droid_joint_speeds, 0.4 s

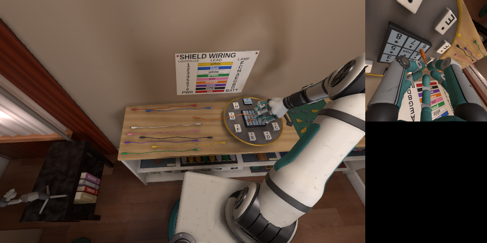R joints 28 40 100 36 58 -136, 564 -126 148, 7 53 -84, 9 84 54, 18, tips 0 -17 143, 15 -4 143, 11 14 143, -10 14 144, -15 -5 143. Torso joints 732. Base. Camera 11 195 865, 53 9 -85, 16 -99 0

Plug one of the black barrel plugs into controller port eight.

[-0.57, -0.61, 0.61, -0.70, -0.63, 0.85, 0.81, 0.000, -0.007, 0.005, 0.008, -0.005, 0.004, 0.002, 0.004, 0.005, -0.002, 0.003, 0.002, -0.007, -0.002, 0.004, 0.000, 0.000, 0.000, 0.000]
